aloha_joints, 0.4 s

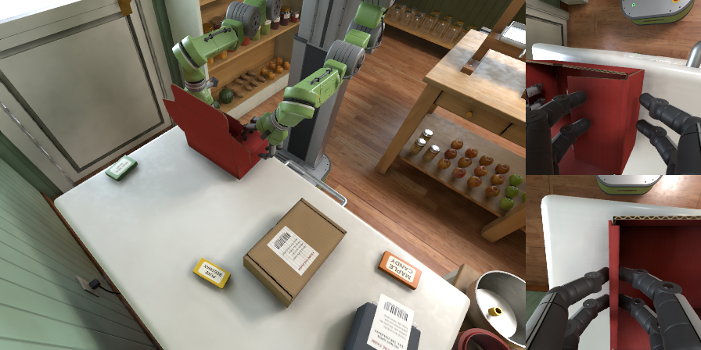R joints -11 2 79 21 46 -127 -35, 556 -100 947, 0 0 -100, -3 100 0, 2, tips 18 -8 146, 18 10 146, -18 9 146, -18 -9 146. L joints 5 -11 86 28 76 -131 -39, 527 117 972, 1 -47 -88, -2 88 -47, 61, tips 18 37 146, 18 -39 147, -18 -36 147, -18 37 147. Torso joints 745. Base. Camera 1011 468 1623, -49 -32 -81, -61 79 5
[0.081, -0.188, 1.502, 0.496, 1.330, -2.283, -0.684, 0.48, 0.018, 0.037, 0.146, 0.018, -0.039, 0.147, -0.018, -0.036, 0.147, -0.018, 0.037, 0.147, -0.200, 0.038, 1.370, 0.372, 0.794, -2.225, -0.604, 0.02, 0.018, -0.008, 0.146, 0.018, 0.010, 0.146, -0.018, 0.009, 0.146, -0.018, -0.009, 0.146, 0.745, 0.000, 0.000, 0.000]

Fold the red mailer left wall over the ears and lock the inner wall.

[-0.052, -0.180, 1.450, 0.544, 1.092, -2.239, -0.635, 0.47, 0.018, 0.037, 0.146, 0.018, -0.037, 0.147, -0.018, -0.038, 0.147, -0.018, 0.037, 0.147, -0.198, 0.035, 1.368, 0.375, 0.796, -2.219, -0.606, 0.00, 0.018, 0.025, 0.124, 0.018, -0.036, 0.109, -0.018, -0.036, 0.110, -0.018, 0.035, 0.112, 0.745, 0.000, 0.000, 0.000]
